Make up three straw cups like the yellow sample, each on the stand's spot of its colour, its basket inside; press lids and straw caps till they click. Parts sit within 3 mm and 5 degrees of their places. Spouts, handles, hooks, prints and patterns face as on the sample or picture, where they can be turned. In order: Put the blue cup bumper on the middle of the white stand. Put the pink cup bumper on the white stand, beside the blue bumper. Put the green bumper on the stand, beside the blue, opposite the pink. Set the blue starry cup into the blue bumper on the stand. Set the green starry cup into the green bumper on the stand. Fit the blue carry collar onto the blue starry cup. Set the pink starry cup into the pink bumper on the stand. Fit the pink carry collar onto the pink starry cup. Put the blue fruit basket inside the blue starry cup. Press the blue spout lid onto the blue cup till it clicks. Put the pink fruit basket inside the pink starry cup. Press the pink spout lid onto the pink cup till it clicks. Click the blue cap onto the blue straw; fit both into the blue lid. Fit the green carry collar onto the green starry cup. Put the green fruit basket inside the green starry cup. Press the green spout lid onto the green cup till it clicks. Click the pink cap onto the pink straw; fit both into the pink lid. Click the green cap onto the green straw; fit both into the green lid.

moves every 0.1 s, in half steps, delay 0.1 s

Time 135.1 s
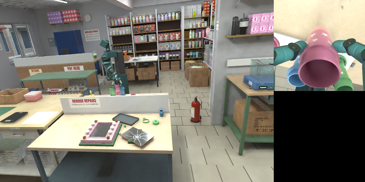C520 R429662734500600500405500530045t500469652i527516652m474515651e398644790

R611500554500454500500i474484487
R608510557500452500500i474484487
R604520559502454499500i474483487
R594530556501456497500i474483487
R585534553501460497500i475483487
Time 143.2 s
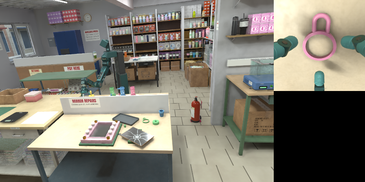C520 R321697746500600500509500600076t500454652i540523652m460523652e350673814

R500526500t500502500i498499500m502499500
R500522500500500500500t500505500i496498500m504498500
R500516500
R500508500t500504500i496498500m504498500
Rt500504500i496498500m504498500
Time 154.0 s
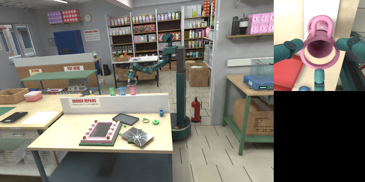C520 R469665756500600500556500583059t500463652i533519652m467519652e527637804

R503516501m511490496
R503518501m511490496
R500516500m511490496
R500516500502500499500m511490496
R500518500m511490496
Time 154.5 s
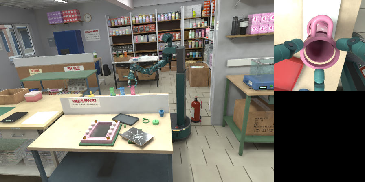C520 R469669756500600500556500583059t500463652i533519652m467519652e528640804

R500520500m511490496
R501522502m511490496
R501520502m511490496
R501516502m511490496
Rm511490496
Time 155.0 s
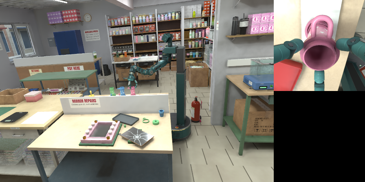C520 R469674756500600501556499583059t500463652i533519652m467519652e528642805

R500504500m511490496
Rm511490496
Rm511490496
Rt500507498i492495498m507493498
R500502500t500502500i498499500m502498500
R500500500t500499500i501500500m499500500
Rt500499500i501501500m499501500
Rt500498500i501501500m498501500
Rt500498500i502501500m498501500
Rt500493500i506503500m494503500
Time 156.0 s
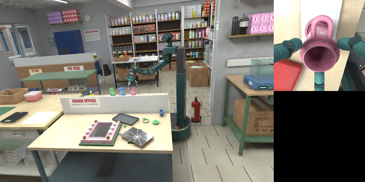C520 R469674756500600501556499583064t500461652i535520652m465520652e529643805

Rt500493500i505503500m495503500
hold
hold
R500484500
R500464500t500503500i498499500m502499500
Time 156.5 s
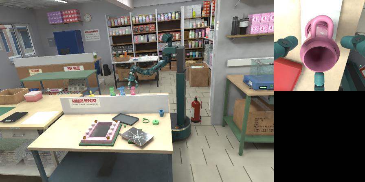C520 R469674756500600501556499583076t500454652i540523652m460523652e529643805

R500434500t500505500i496498500m504498500
R500414500
R500404500t500505500i496498500m504498500
R503408501t500502500i498499500m502499500
R503426501t500505499i493496499m507496499
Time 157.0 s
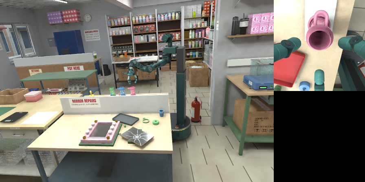C520 R469655756500600501556499583066t500459652i536521652m464521652e526632803

R500450500t500501500i499499500m501500500
R500476500t500505499i494497499m505497499
Rt500499501i502501501m499501501
hold
hold
B499500498
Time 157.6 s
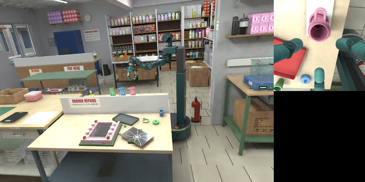C520 R469646756500600501556499583061t500461653i534519653m466519652e525623802

B496500493
B491500485
B486500477
R503498501 B482501469
B477501461
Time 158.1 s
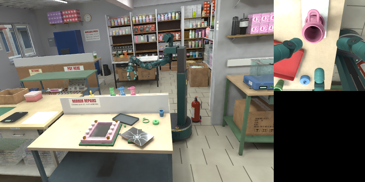C520 R469646761500600501560499580061t500461653i534520653m466520653e527623804

R499498503 B473501455
B469501449
B465502441
B461502435
R503500501 B459503431
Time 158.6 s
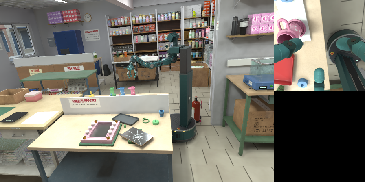C520 R470646783501600501574499567061t500461653i534520653m466520653e534623813

B456503426
R501500502 B454503422
B451504420
B450504417
R500500500501502502500 B449504416
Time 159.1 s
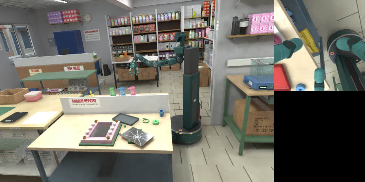C520 R480646814501600501590499544061t500461653i534520653m466520653e549623825

B449504416
R497500499500500500500 B448504414
B449504414
B449505415
B451504418
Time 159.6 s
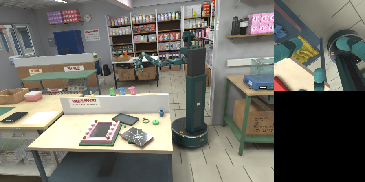C520 R500646842500600501599499514061t500461653i534520653m466520653e569623831

B452504422
B455504426
B457504428
R500502500 B460503434
B463503440
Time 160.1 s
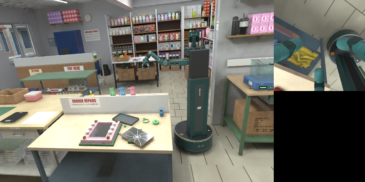C520 R525646862501600501599500485061t500461653i534520653m466520653e589623832

B466503446
R498500501 B470502452
B475502460
B479502466
R499502503 B483501472
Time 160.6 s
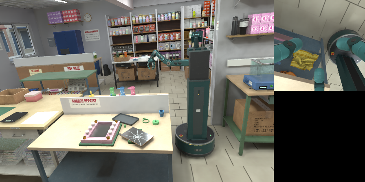C520 R544646870501600501595500467061t500461653i534520653m466520653e602623829

B488501481
R497500499 B493501489
R497500499
hold
hold
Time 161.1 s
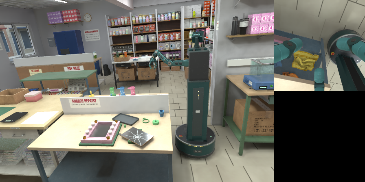C520 R548646871501600500593500463061t500461653i534520653m466520653e606623827

hold
hold
hold
R500500500
hold
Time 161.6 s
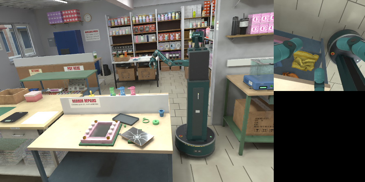C520 R549646871501600500593499463061t500461653i534520653m466520653e606623827

hold
hold
B500500500
B498500503
B491500511
B482500524
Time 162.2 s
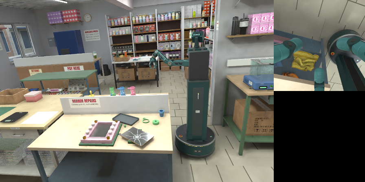C520 R549646871501600500593499463061t500461653i534520653m466520653e606623827

R497498493 B473499539
B465498554
B458497564
R498498494 B452496571
B446495577
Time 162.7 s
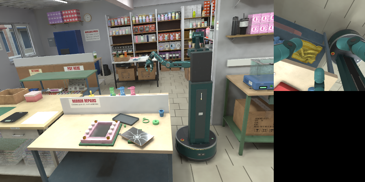C520 R530646836501600500597499476062t500461653i534520653m466520653e595623804

B441494581
B437493585
B436493585
B436493583
B436493581
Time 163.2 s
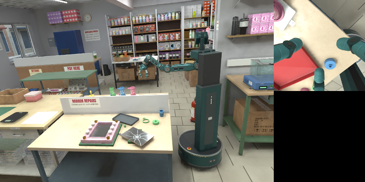C520 R509646760501600501600499506062t500461653i534520653m466520653e581623751

B438494577
B442494571
B447495565
B452496558
B459496548
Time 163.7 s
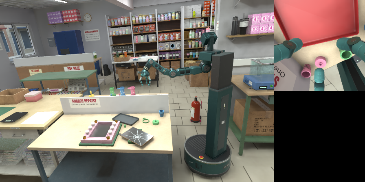C520 R511646686500600501594499533062t500461653i534520653m466520653e583623695

R500500506 B466497539
B475497528
R498502507 B483498516
R497502510 B492498507
hold
